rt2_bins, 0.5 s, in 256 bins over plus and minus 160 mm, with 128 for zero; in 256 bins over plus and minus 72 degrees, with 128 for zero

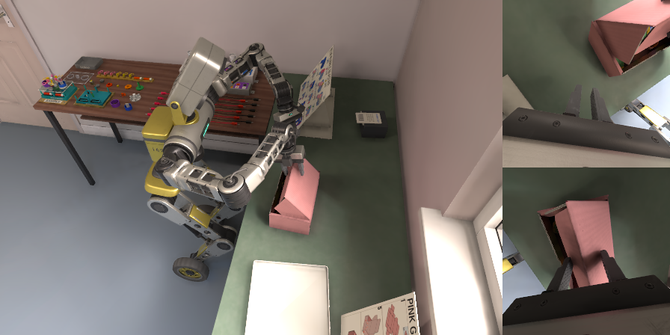R 472 -70 930, 24 -2 -97, 97 -7 24, 52. L 442 136 921, 28 -30 -91, -72 -69 0, 18. Base. Camera 529 -945 1942, -17 64 -75, 98 20 -5

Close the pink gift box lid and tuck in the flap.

0 111 129 101 126 99 128 117 128 125 129 134 133 74 213 128 128 128
